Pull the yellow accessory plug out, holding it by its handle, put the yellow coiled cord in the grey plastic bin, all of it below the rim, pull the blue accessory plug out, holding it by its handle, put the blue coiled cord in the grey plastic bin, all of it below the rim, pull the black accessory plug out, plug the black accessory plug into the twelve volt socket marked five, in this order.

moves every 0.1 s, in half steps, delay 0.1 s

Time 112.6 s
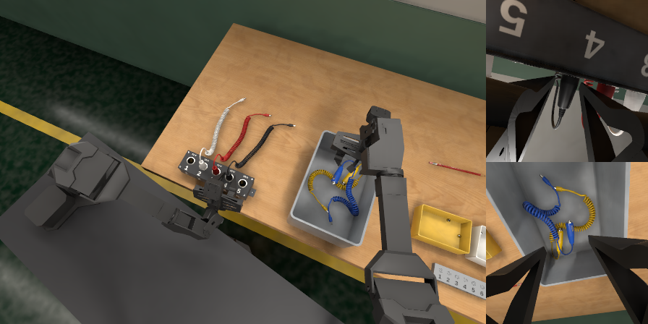C567 R568670314495600500409496541056 L485696318537532587408500539033

hold
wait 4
L511460498499498492500
L516430495499496484500
L516418495499492484500
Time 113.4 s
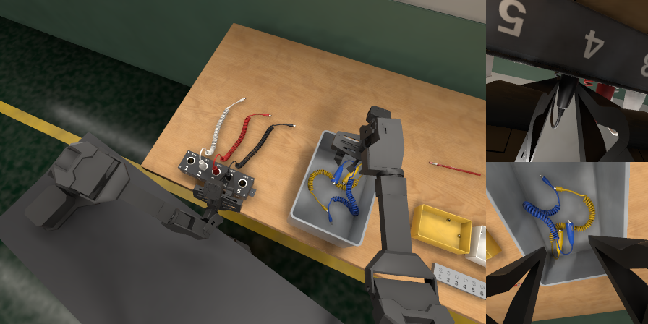C567 R568670314495600501409496541056 L485696318537531587408500539020

L516410495499490484500
L515410496499488484500
L512412497498486486500
L508414499497482488500
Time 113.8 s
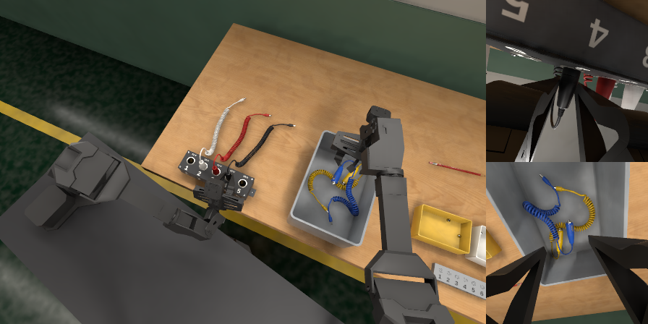C567 R568670314495600501409496541056 L485694318533531589406500535020

L506416499497482488500
L506426499496484489500
hold
L507448500
